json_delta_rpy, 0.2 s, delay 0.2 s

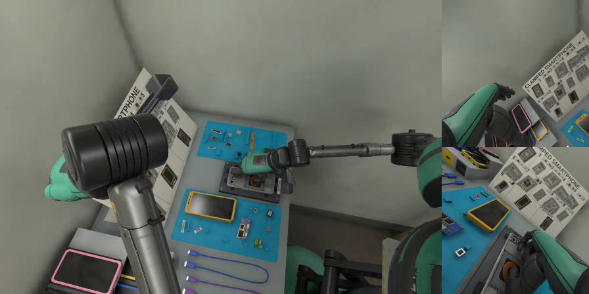R 427 -241 864, 11 2 -99, 98 17 11, 23, tips 15 21 105, 16 74 107, 7 43 74, -10 40 66, -21 39 60. L 599 41 1255, 0 0 -100, -100 0 0, 96, tips 15 12 123, 21 -106 124, 4 -106 125, -13 -107 122, -28 -104 102. Base. Camera 377 127 1617, 20 -51 -84, -94 -35 -1

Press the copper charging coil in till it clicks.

{"right": {"position": {"x": -0.1, "y": 0.0, "z": 11.2}, "grip": 0.25}}
